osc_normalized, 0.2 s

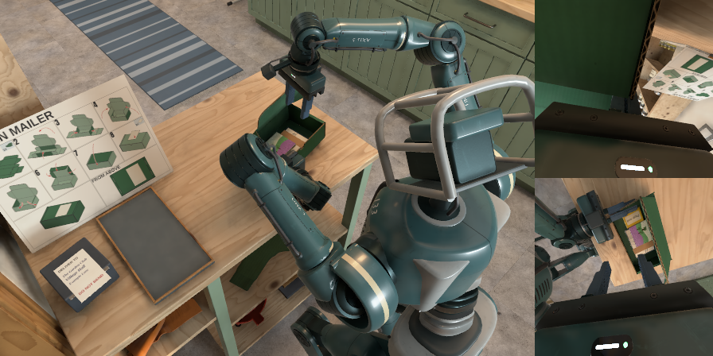R 429 -2 1104, 9 0 -100, 99 -7 9, 48. L 488 74 949, 100 5 1, -5 100 -7, 2. Base. Camera -111 542 1761, 49 -40 -77, -65 -76 -2

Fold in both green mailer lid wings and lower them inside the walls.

[-0.036, 0.002, 0.022, 0.000, 0.000, 0.000, 0.13, 0.016, -0.062, 0.008, 0.035, -0.011, 0.038, 1.00, 0.000, 0.000, 0.000]
